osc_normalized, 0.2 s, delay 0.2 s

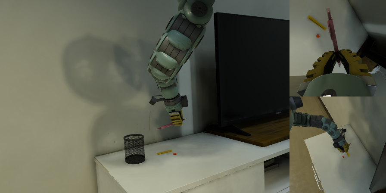R 501 -116 145, 25 -42 -87, 65 -60 47, 9. Camera -237 427 329, 88 -47 -8, -47 -88 -7

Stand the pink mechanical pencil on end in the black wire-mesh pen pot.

[0.025, 0.085, 0.074, -0.148, 0.038, 0.157, 0.79]
